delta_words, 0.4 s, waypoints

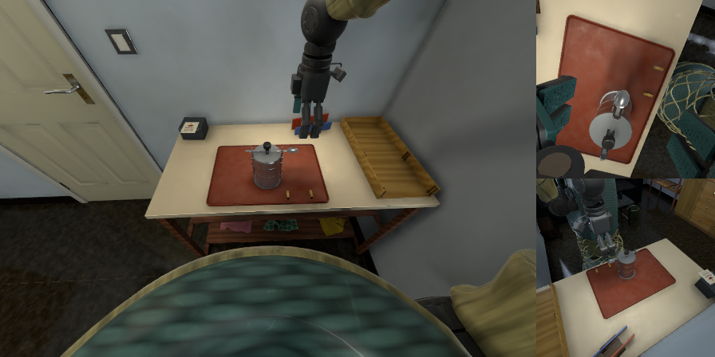R 105 304 446, 0 100 0, 4 0 -100, 112. Base. Camera 560, 0 78 63, 100 0 0

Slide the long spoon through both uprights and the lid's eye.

done
